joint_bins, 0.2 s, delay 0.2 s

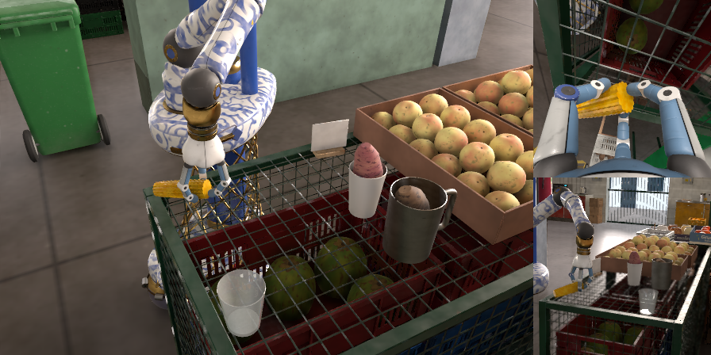R joints -74 49 -64 101 -135 -63 146, 463 215 53, -1 -7 -100, 88 48 -4, 32, tips 0 -27 146, 13 8 142, -24 17 146. Torso joints 537. Camera 1204 577 673, -78 -23 -58, -28 96 -1

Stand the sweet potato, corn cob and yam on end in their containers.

145 115 134 120 150 122 125 29 128 130 127 127 127 127 130 127 126 128
